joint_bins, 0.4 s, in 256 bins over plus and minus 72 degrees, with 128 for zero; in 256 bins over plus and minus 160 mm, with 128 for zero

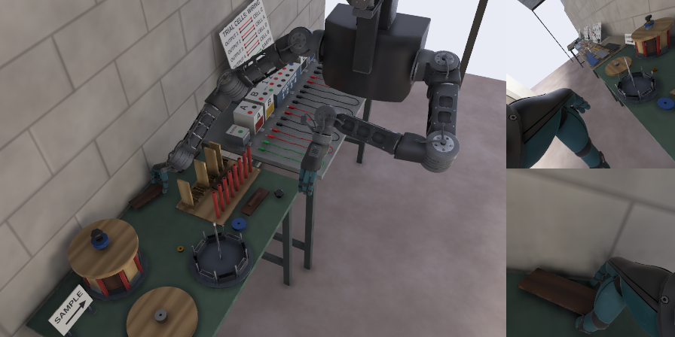R joints 34 53 -53 50 25 -60 130, 515 -699 29, 32 -12 -94, -32 -95 1, 43, tips 15 7 124, 16 86 125, 6 44 74, -10 40 66. L joints 75 18 -85 114 40 -97 90, 458 -45 300, 0 0 -100, -100 0 0, 96, tips 15 12 123, 21 -106 124, 4 -106 125, -13 -107 122. Torso joints 473. Base. Camera 1462 336 1434, -61 -36 -71, -46 89 -6

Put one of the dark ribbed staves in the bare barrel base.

129 126 128 124 126 130 128 113 128 128 128 128 128 128 128 128 128 128 128 128 128 128 128 128 128 128 128 255 128 128 128 128 128 128 128 128 128 128 128 128 128 128 128 128
